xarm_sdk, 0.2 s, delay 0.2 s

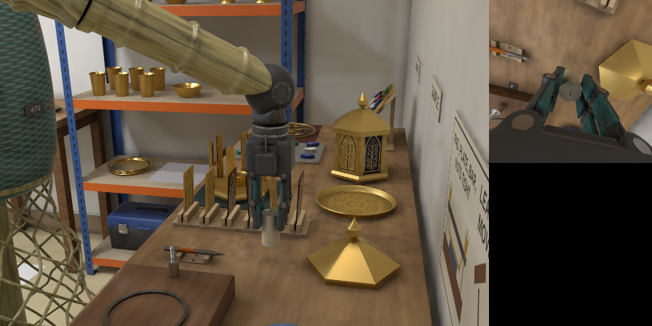R 831 -113 107, 1 -1 -100, 99 15 0, 31. Base. Camera 1130 -951 502, -37 88 -31, 93 38 -2
arm.set_servo_cartesian([830.7, -113.5, 106.8, 179.7, 0.7, 98.5])
arm.set_gripper_position(233)
base.move(0.0, 0.0, 0.0)

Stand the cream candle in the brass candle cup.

arm.set_servo_cartesian([809.6, -78.2, 195.0, 179.9, 0.8, 98.5])
arm.set_gripper_position(205)
base.move(0.1, 0.0, 0.0)
